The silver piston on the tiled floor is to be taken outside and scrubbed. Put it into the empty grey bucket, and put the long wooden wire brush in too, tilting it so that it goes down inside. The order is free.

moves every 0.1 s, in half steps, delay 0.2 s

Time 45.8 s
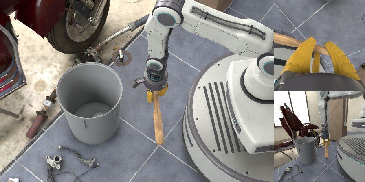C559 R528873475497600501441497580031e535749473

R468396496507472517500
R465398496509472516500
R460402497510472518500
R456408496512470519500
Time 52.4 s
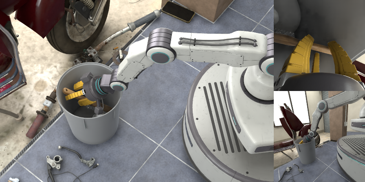C559 R453875471427568511439444444049e531776459

R519426497499500496500
R517414498498500494500
R514406498499500493500
R514400498498500491500
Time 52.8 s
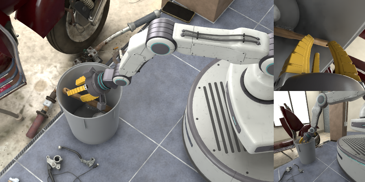C559 R456864471428569511438444445049e530762459

R514398498498500489537
R513398499497500484500
R511402498497500481500
R511410498496500477500
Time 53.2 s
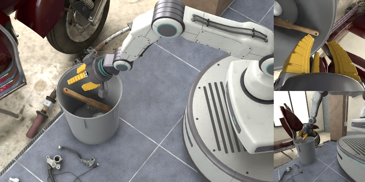C559 R460842470432573511435447446049e534740459

R510428499497500479500
R506452500498500483500
R503474500499500490500
hold
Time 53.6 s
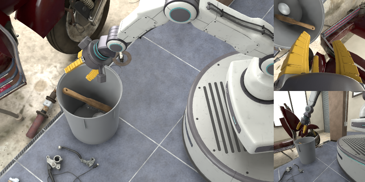C559 R462822470445583509427457447080e542723457

hold
hold
R500500500500500500500
hold
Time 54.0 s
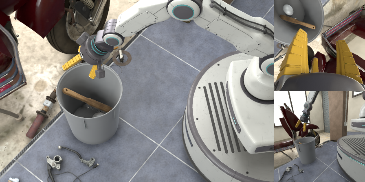C559 R462820470447585508426459447087e542723457

hold
hold
hold
hold
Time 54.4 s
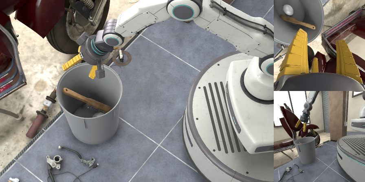C559 R462820470447585508426459447087e542723457

hold
hold
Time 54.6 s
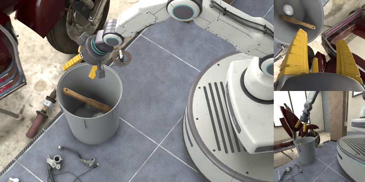C559 R462820470447585508426459447087e542723457

hold
hold
hold
hold
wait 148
done
